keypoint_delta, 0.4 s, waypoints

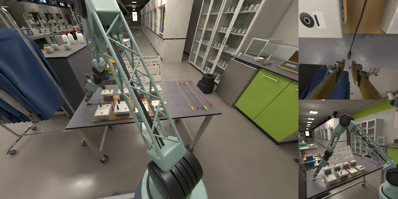R -566 575 715, -60 80 1, -1 0 -100, 26. Base. Camera 645, 0 63 78, 100 0 0

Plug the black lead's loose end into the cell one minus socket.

R498539498503501501502501501 B500500500
